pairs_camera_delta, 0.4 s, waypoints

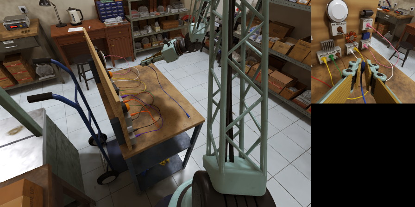R -75 -276 981, -84 20 51, 23 -71 67, 10. Camera 1585, 0 -69 -73

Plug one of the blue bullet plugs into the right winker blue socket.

position x=-35 y=+56 z=-116 rotation rx=-0.7 ry=-19.4 rz=-19.6 grip=-10
